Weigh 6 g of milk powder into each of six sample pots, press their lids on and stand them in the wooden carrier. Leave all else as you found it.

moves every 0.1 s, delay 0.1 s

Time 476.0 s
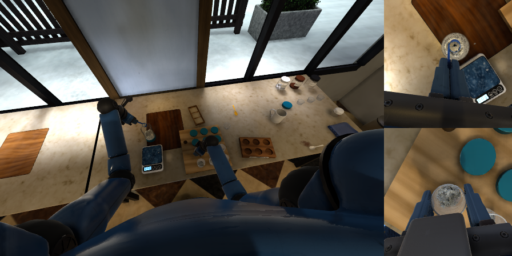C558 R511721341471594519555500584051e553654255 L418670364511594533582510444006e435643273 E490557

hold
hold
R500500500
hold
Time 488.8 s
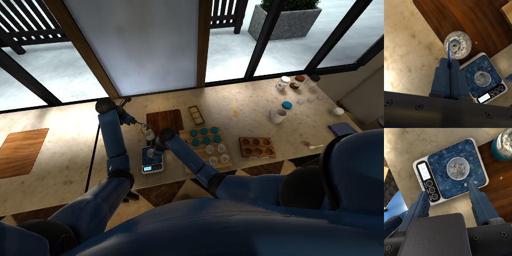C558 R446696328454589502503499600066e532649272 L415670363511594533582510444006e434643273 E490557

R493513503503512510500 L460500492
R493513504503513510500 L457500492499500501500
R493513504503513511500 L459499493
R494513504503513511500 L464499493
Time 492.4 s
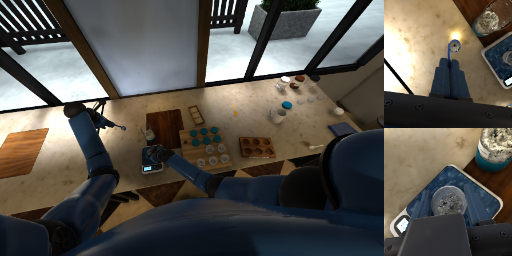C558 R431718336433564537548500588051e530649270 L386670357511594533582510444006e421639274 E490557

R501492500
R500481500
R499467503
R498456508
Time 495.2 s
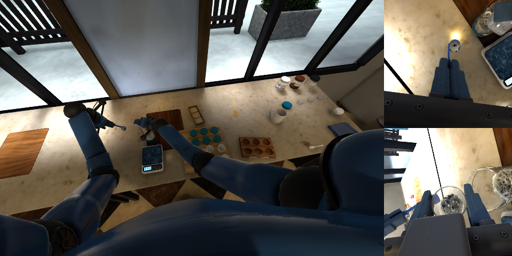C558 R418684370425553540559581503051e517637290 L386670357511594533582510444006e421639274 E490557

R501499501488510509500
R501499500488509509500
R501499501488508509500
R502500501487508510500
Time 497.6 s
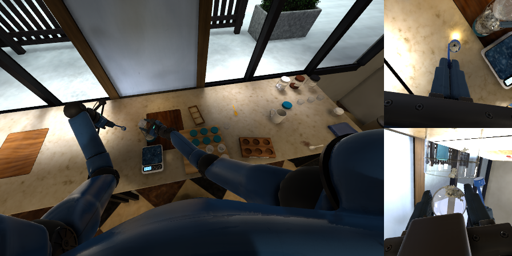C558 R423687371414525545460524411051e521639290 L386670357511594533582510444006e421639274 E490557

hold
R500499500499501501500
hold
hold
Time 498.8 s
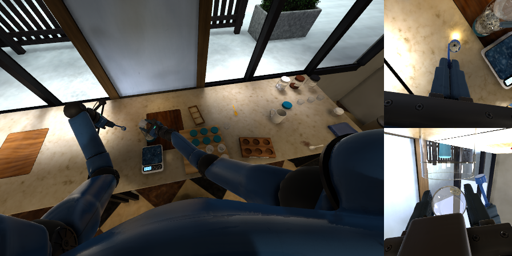C558 R423687371414525546459521411051e521639290 L386670357511594533582510444006e421639274 E490557

R498496501512495488500
R498496500512494487500
R498496500513494488500
R498497501513494488500
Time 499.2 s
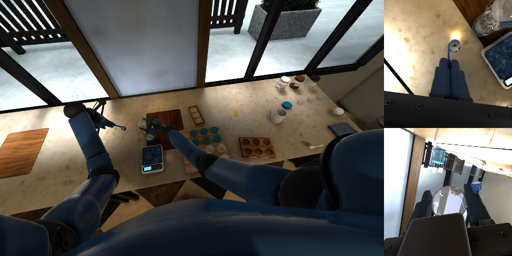C558 R422686371416530544470541414051e521639289 L386670357511594533582510444006e421639274 E490557

R498496501513494488500
R498497500512494488500
R498497500512494488500
R498498500513494488500
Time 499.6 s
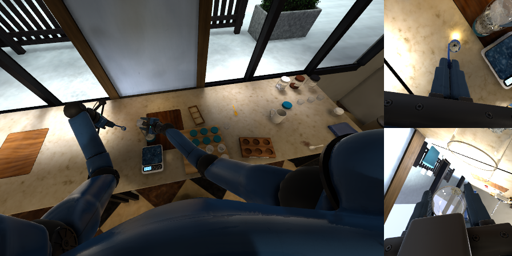C558 R421684372418538543489563423051e520639289 L386670357511594533582510444006e421639274 E490557

R498499499513493489500
R498499499513492490500
R498499499513492490500
R498500499513492490500
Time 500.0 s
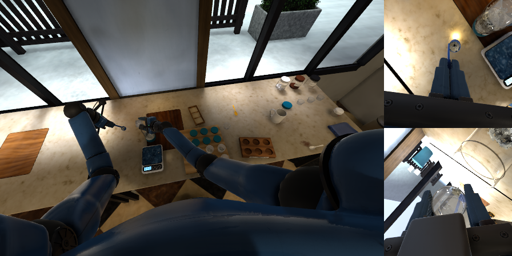C558 R420684372420543543508578438051e519638290 L386670357511594533582510444006e421639274 E490557

R498500498513492490500
R498500498513491490500
R498500498513491490500
R498500499512492490500
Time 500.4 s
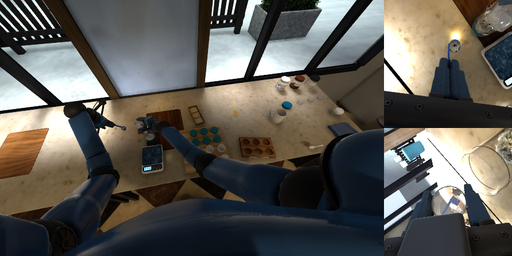C558 R419684371421546542525585455051e518638290 L386670357511594533582510444006e421639274 E490557

R498499499513492490500
R498499499513492490500
R499500498512491490500
R499500499512491490500
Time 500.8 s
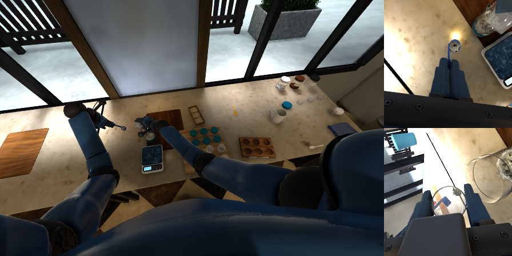C558 R418684371423549541543587477051e517637290 L386670357511594533582510444006e421639274 E490557

R500500499513490491500
R500500499512490491500
R500500499512490491500
R500499499512490491500
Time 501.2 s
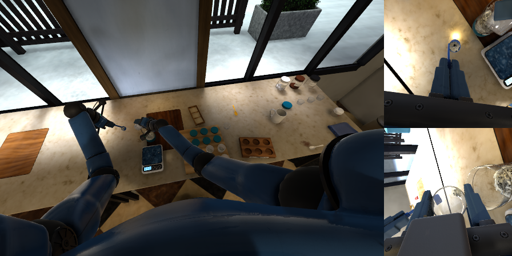C558 R418684370425552540558581504051e517637291 L386670357511594533582510444006e421639274 E490557

R501500498512490490500
R500499499512490491500
R500500499512490491500
R501500499512490491500
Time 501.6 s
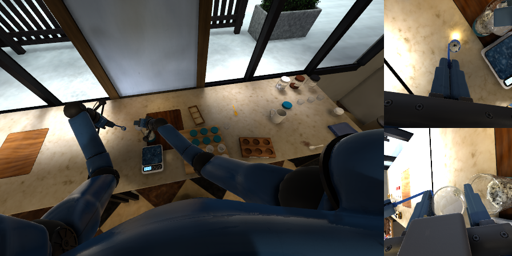C558 R418684370426555538566569528051e516636291 L386670357511594533582510444006e421639274 E490557

R500499499513490491500
R501500498513490490500
R503500492512490491500
R506500486512490491500
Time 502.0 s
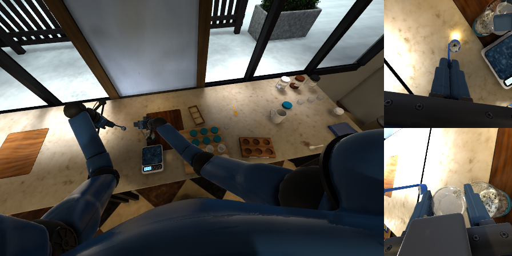C558 R418684369428558538569552551051e516636291 L386670357511594533582510444006e421639274 E490557

R509501480512489491500
R510500476511489491500
R511501474511489491500
R511501474511489492500
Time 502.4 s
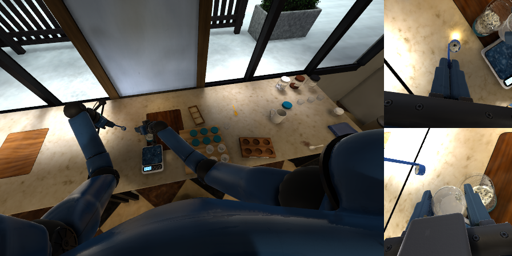C558 R422684361430561538565531570051e521641284 L386670357511594532582510444006e421639274 E490557

R510501475511489492500
R510502476511489491500
R509507477510490492500
R508514478508492494500
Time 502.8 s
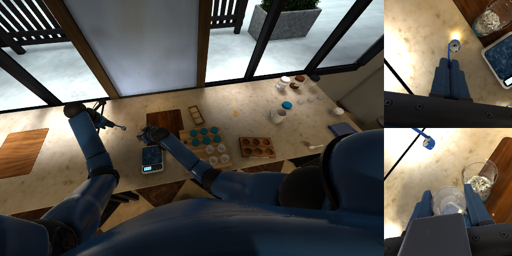C558 R427685350432563537554510583051e527647276 L386670357511594533582510444006e421639274 E490557

R507528480505495497500
R507542482
R506548482
R505547484
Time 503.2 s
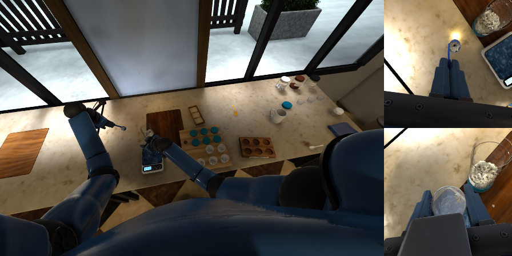C558 R430697341433564536548500588051e532650270 L386670357511594533582510444006e421639274 E490557

R503540489
R501531495
R501519499
R501511500
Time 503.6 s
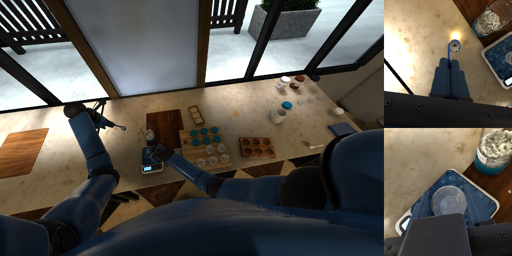C558 R431715336432564537548500588051e531650270 L386670357511594533582510444006e421639274 E490557

hold
hold
hold
hold
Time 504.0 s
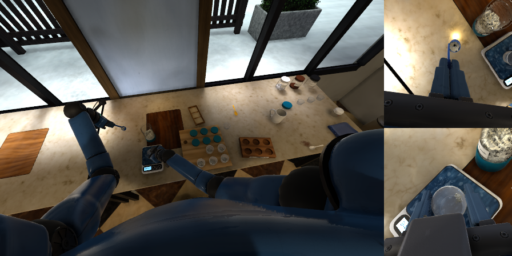C558 R431718336432564537548500588051e530649270 L386670357511594533582510444006e421639274 E490557

hold
R500500500500500500515
hold
hold
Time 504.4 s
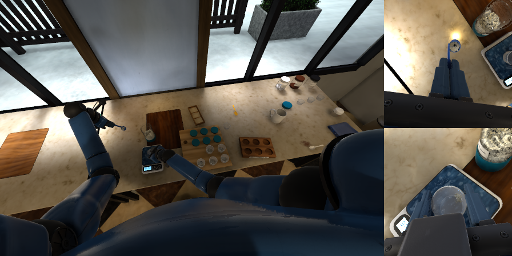C558 R431718336433564537548500588051e530649270 L386670357511594533582510444006e421639274 E490557

hold
hold
hold
R502497498
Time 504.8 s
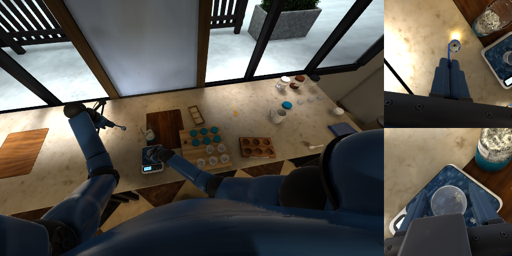C558 R431718336433564537548500588066e530649270 L386670357511594533582510444006e421639274 E490557

R507493496
R514487492
R520479488
R520477488499498498500 L504499500
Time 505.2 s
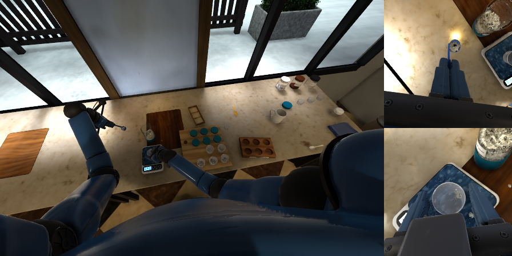C558 R435715335433564537548500588066e535651267 L386670357511594532582510444006e421639274 E490557

R515482492499494495500 L509499501
R509487495498490492500 L518500503
R506489496497489490500 L528500506
R505488497497488490500 L537500508
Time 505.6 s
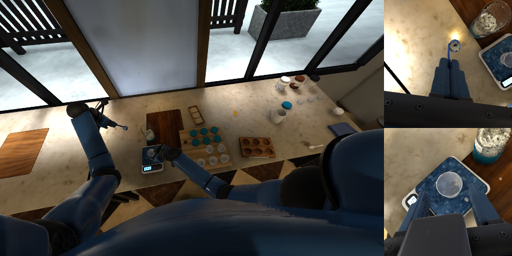C558 R441707331435570530540499592066e541653263 L390670358511594533582510444006e423639274 E490557

R505488496497487490500 L542500508
R505488496498487490500 L542499507
R506488496498488490500 L540499506
R506488497497488490500 L533500505
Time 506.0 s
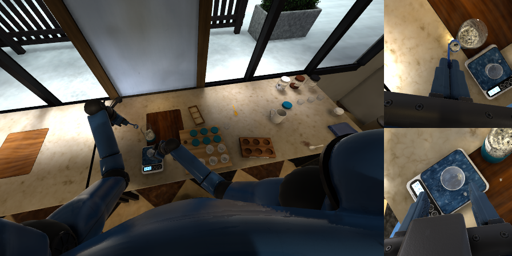C558 R444701329442580515521497598066e538652267 L408670362510594532582510444006e431642273 E490557

R505488497497488489500 L522500504
R504488498497489490500 L511500502
R504490498498490492500
R503494498498494495500 L500500500
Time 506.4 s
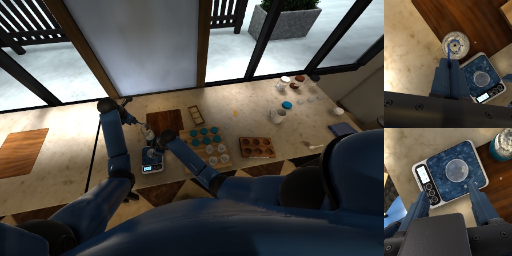C558 R446696328453588503503499600066e532649272 L418670364511594533582510444006e435643273 E490557

R501498499499498498500
R501499500500499499500
R500499500
hold
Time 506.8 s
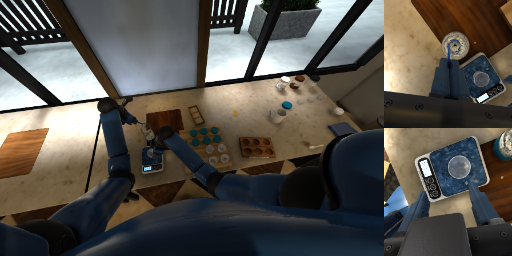C558 R447695327458591499497500600066e531648274 L418670364511594533582510444006e435643273 E490557

L501503501498500501500
L504509503494500504500
L507515506490500508500
R501500500 L509519508488500511500
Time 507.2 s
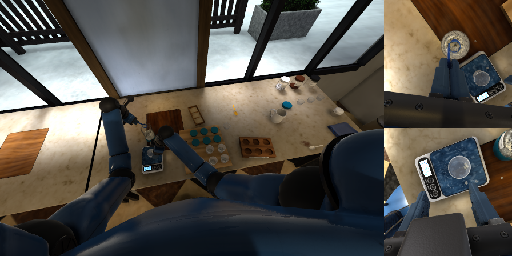C558 R447695328458591499497500600066e530648274 L419671364509595530582510444006e436642275 E490557

L510521509486500511500
L510523510485500511500
L509527508488500510500
L509534504493500507500
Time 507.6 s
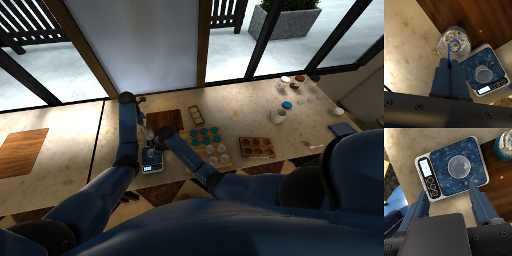C558 R447695327458591499497500600066e530648274 L423682368493599507580510441006e440635286 E490557

L507535501497500504500
L504529499498500501500
L500522500
L497518500500500499500
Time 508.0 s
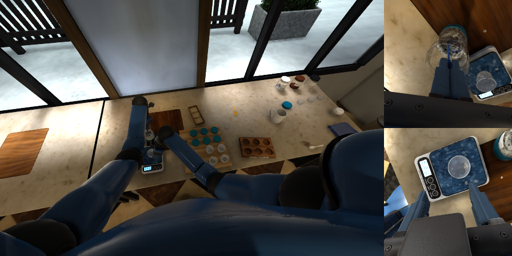C558 R447695327458591499497500600066e530648274 L426696370486599499580511441006e442631291 E490557

L496510500501500501500
L495499501502500507500
L495489501503500510500
L496481500502500508500
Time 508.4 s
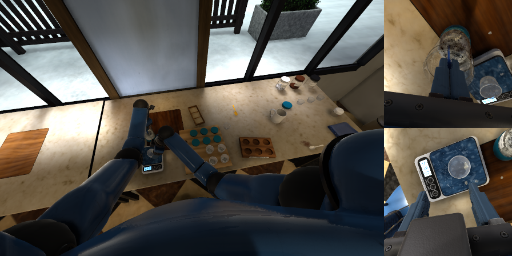C558 R447695327458591499497500600066e531648274 L424700370484599500580513441006e443631291 E490557

L498477499502500501500
L499477498502500494500
L499480495504500489500
L498484494507500486500
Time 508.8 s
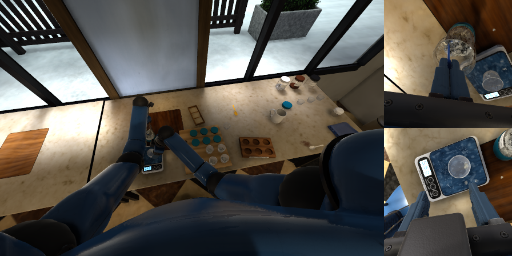C558 R447695327458591499497500600066e530648274 L423691370480598504579519441006e443634288 E490557

L496488492509501486500
L494491491512501487500
L494493490514500488500
L493495490515500488500
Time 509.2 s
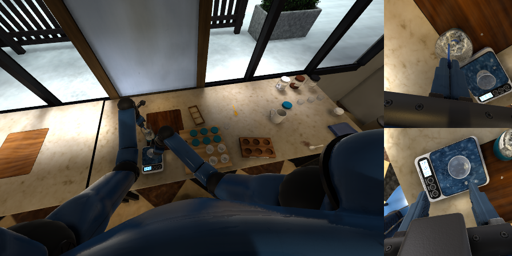C558 R447695327458591499497500600066e531648274 L422686367497599515581511442006e439640278 E490557

L493496491515500489500
L493496492515500489500
L496490494510500492500
L500479499501500499500
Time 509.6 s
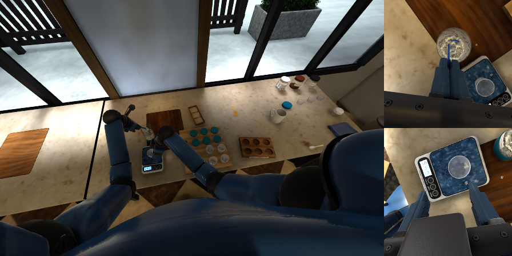C558 R447695327458591499497500600066e531648274 L419683362516590540583510445006e436647265 E490557

L504471502494500505500
L507469499490500507500
L509477488491500506500
L511490473493500505500
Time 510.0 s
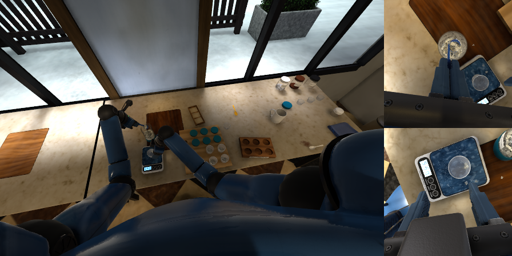C558 R447695328458591499497500600066e531648274 L419674362514592538583510445006e436645269 E490557

L511502463496500503500
L511510460498500501500
L510519463
L509527468501500499500
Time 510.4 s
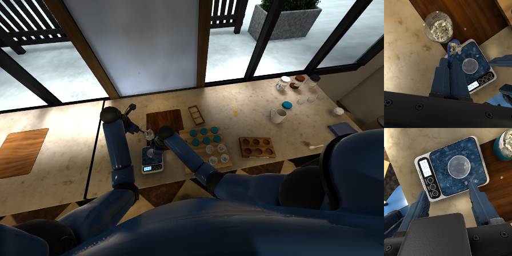C558 R447695327458591499497500600066e530648274 L425671348508595529582510444006e440649261 E490557

L508532471502500498500
L508533472502500498500
L505528475504500497500
L502521480508500494500
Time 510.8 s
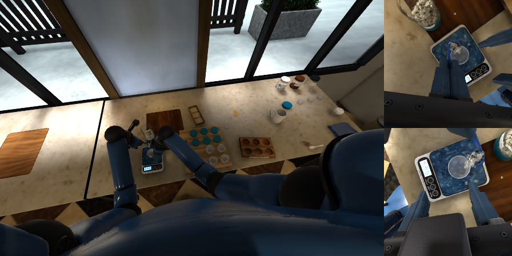C558 R447695327458591499497500600066e530648274 L429685334510594531582510444006e445654243 E490557

L499515486511500492500
L496510490513500490500
L495509493514500489500
L495510494515500489500
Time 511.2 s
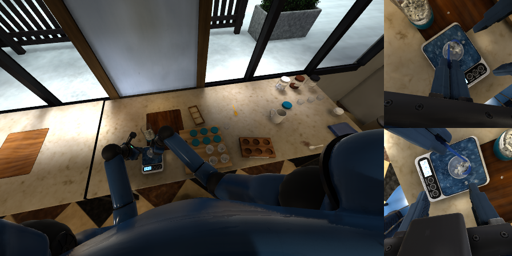C558 R447695328458591499497500600066e530648274 L429692327520587545583509446006e449654229 E490557

L495510494515500489500
L495510494515500489500
L496511494515500489500
L496511495514499489500
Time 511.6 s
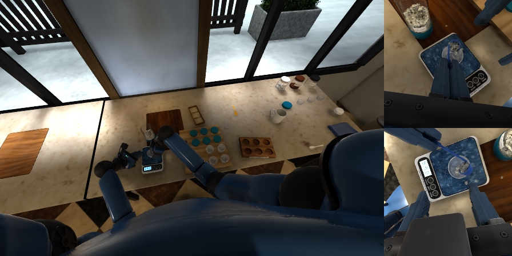C558 R447695327458591499497500600066e530648274 L426696325534569564585507447006e454654223 E490557

L497511495514500489500
L497512495514500489500
L497512496514500489500
L498512497515500489500
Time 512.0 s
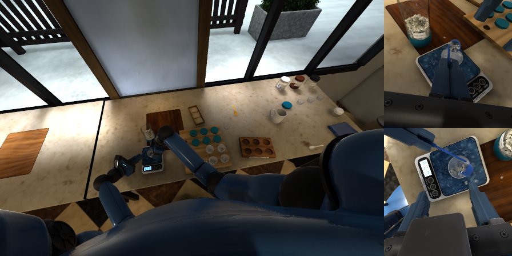C558 R447695327458591499497500600066e530648274 L425702322543547577586504449006e456654224 E490557

L498510498515500489500
L498508498515500489500
L499507498515501489500
L499506498514501488500
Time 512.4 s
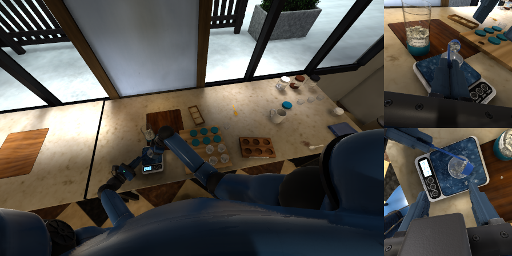C558 R447695327458591499497500600066e530648274 L424706321549520585587502450006e450654229 E490557

L499505499513500489500
L500505500511500491500
L503503502507500495500
L506501505503500498500
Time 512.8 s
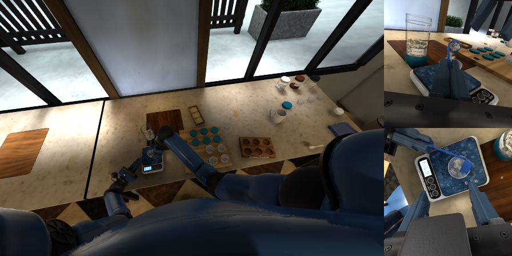C558 R447695327458591499497500600066e531648274 L423709321550494586586498450006e438653238 E490557

L503500502
L496500493
hold
L502500502
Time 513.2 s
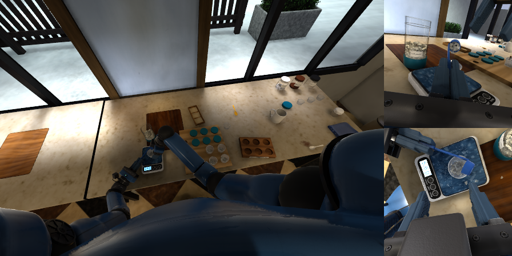C558 R447695327458591499497500600066e530648274 L423709321550491586587498450006e435653240 E490557

L504500506
L500500501
L498500497
L499499497
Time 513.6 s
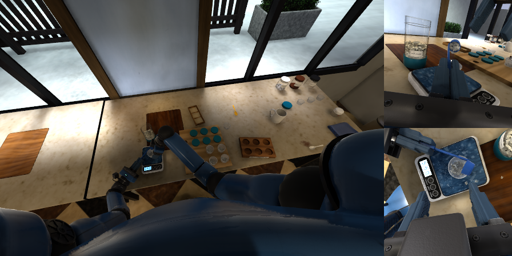C558 R447695327458591499497500600066e531648274 L424709322550491586586498450006e436653240 E490557

hold
hold
hold
L499498500496500503500
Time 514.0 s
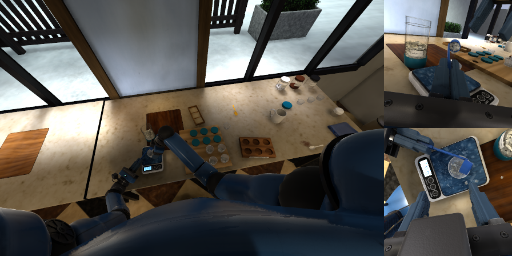C558 R447695328458591499497500600066e531648274 L424709321550491586586498450006e436653240 E490557

L499495500491501506500
L500492499488500509500
L500490499487499511500
L501489500486500511500
